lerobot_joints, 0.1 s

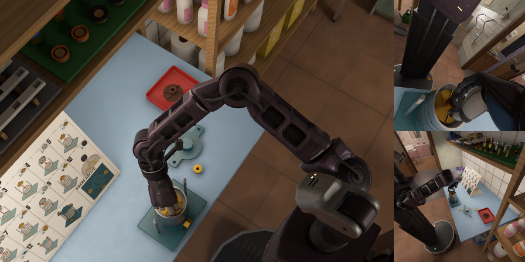R joints 112 6 -130 88 -17 59 74, 394 65 162, 0 0 -100, -84 54 0, 30, tips 13 18 105, 20 61 105, 5 61 105, -8 34 55, -18 33 49. Torso joints 680. Base. Camera 160 277 1305, 24 -33 -91, -81 -59 1
{"j1.pos": 112.3, "j2.pos": 5.7, "j3.pos": -130.1, "j4.pos": 87.7, "j5.pos": -17.4, "j6.pos": 59.2, "j7.pos": 73.9, "grip.pos": 37, "thumb_x.pos": 12.9, "thumb_y.pos": 18.1, "thumb_z.pos": 104.7, "index_x.pos": 20.5, "index_y.pos": 60.9, "index_z.pos": 105.0, "middle_x.pos": 4.9, "middle_y.pos": 60.7, "middle_z.pos": 105.2, "ring_x.pos": -8.4, "ring_y.pos": 33.8, "ring_z.pos": 55.0, "little_x.pos": -18.1, "little_y.pos": 33.1, "little_z.pos": 49.5, "t1.pos": 680.4, "forward.pos": 0.0, "left.pos": 0.0, "turn_left.pos": 0.0}

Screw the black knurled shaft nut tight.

{"j1.pos": 112.3, "j2.pos": 5.7, "j3.pos": -130.1, "j4.pos": 87.7, "j5.pos": -17.3, "j6.pos": 59.1, "j7.pos": 73.9, "grip.pos": 35, "thumb_x.pos": 12.9, "thumb_y.pos": 20.1, "thumb_z.pos": 104.7, "index_x.pos": 20.5, "index_y.pos": 60.9, "index_z.pos": 105.0, "middle_x.pos": 4.9, "middle_y.pos": 59.7, "middle_z.pos": 105.2, "ring_x.pos": -8.4, "ring_y.pos": 33.8, "ring_z.pos": 55.0, "little_x.pos": -18.3, "little_y.pos": 33.2, "little_z.pos": 49.1, "t1.pos": 680.5, "forward.pos": 0.0, "left.pos": 0.0, "turn_left.pos": 0.0}
